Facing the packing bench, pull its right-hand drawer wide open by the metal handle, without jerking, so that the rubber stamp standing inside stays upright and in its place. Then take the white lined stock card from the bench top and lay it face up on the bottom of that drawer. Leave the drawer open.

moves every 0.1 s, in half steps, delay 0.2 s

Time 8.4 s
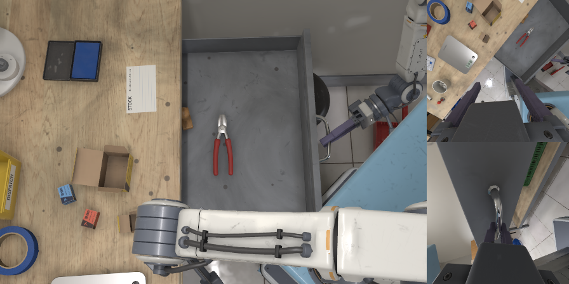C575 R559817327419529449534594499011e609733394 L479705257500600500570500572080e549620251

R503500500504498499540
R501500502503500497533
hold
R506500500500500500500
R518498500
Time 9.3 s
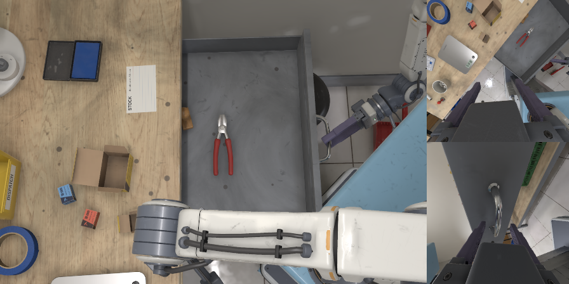C575 R561816327419530449534594500056e614732394 L479705257500600500570500572080e549620251

R497378503500502500500
R465374509502504499500
R434390515503508497500
R403416523505512496500
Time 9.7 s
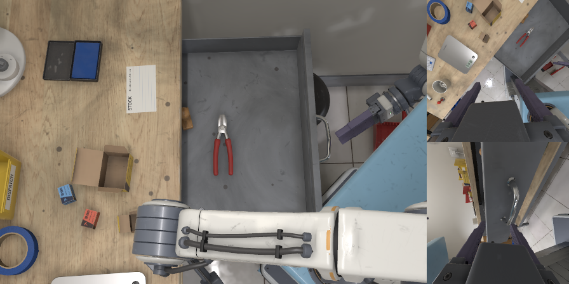C575 R567802327419530450534594500056e624720397 L479705257500600500570500572080e549620251

R380442530506514495500
R369460535509516495500
R364472539509518495500
R361476539509520495500
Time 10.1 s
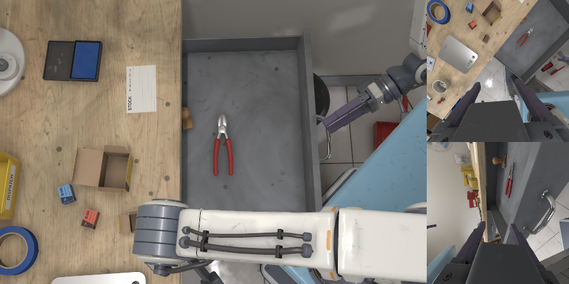C575 R551786331417534456537593501056e591700397 L479705257500600500570500572080e549620251

R360476540509522495500
R360476540510522496500
R360474540510520496500
R360474540509520495500
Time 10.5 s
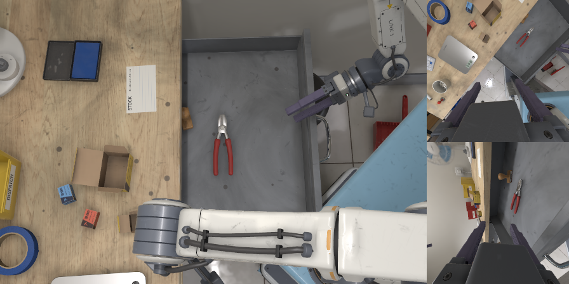C575 R531782337415539464541591501056e569691386 L479705257500600500570500572080e549620251

R358474538509520495500
R358472538509520495500
R360472540509520495500
R361472539509520495500
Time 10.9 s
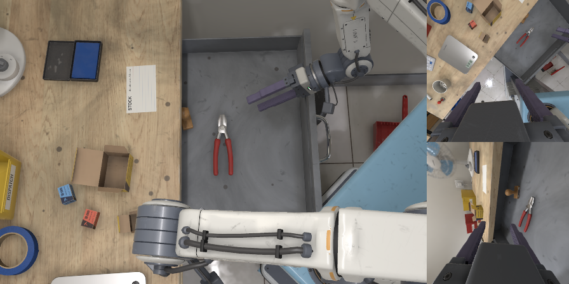C575 R509778343413543476544590502056e552679369 L479705257500600500570500572080e549620251

R363474537508520493500
R363476537508520493500
R363480535508518493500
R362484530507516496500
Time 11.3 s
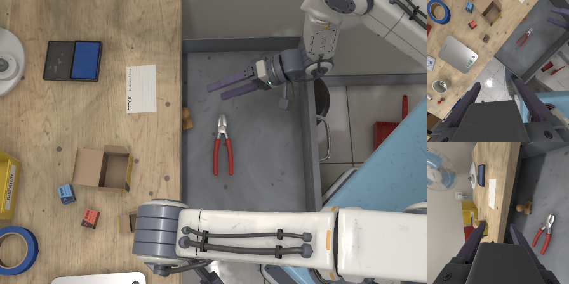C575 R486774349412547487547588502056e546671355 L479705257500600500570500572080e549620251

R360492522506512498500
R359502514
R366508508502504499500
R378514503502502499500
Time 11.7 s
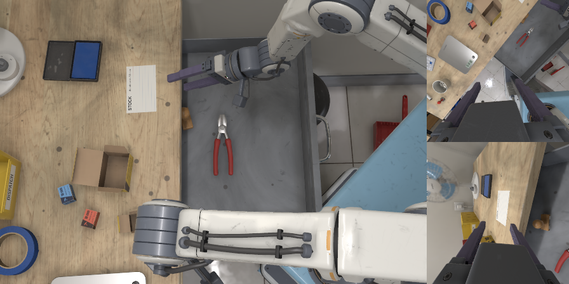C575 R460772355413549498549587500056e540673345 L479705257500600500570500572080e549620251

R401514502
R429512501
R456508501
hold
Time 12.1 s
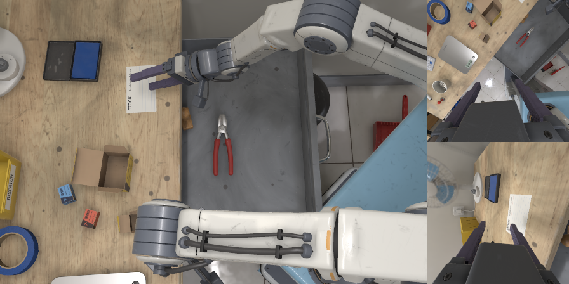C575 R441773355413550499550587500056e536683342 L479705257500600500570500572080e549620251

hold
hold
hold
R494508502
